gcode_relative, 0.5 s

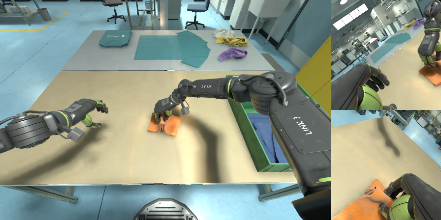R 521 14 858, -1 0 -100, -4 100 0, 5, tips 17 41 122, 21 62 126, 4 60 126, -13 54 122, -28 56 109. L 421 248 1010, 30 -17 -94, -91 24 -34, 40, tips 15 -19 124, 21 -74 125, 4 -75 125, -13 -75 122, -28 -77 109. Base. Head 0 50. Camera 100 2 1439, 64 0 -77, 0 -100 0

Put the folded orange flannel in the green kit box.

T1 G91 G1 X0.3 Y0.1 Z45.7 A0.0 B0.0 C0.0 S0.0
T1 M100 (thumb) -0.8 -1.2 1.2
T1 M100 (index) -0.3 1.2 0.3
T1 M100 (middle) -0.1 1.0 0.7
T2 G91 G1 X0.0 Y0.0 Z0.0 A0.0 B0.0 C0.0 S40.3
